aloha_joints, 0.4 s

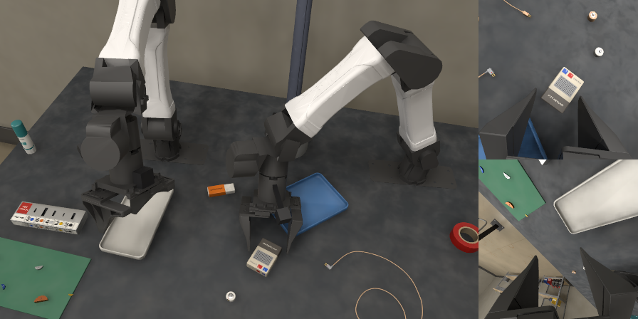R joints 3 -18 122 49 86 -60, 344 -310 122, 44 9 -89, -82 44 -36, 75. L joints 68 23 110 36 117 -112, 312 -28 22, 49 2 -87, 4 -100 0, 75. Camera 736 -37 757, -66 -8 -75, -12 99 0
[1.195, 0.407, 1.923, 0.626, 2.049, -1.952, 1.00, 0.061, -0.308, 2.135, 0.853, 1.505, -1.055, 1.00]

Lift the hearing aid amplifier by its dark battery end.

[1.217, 0.435, 1.924, 0.590, 2.063, -1.953, 1.00, 0.061, -0.308, 2.135, 0.853, 1.505, -1.055, 1.00]
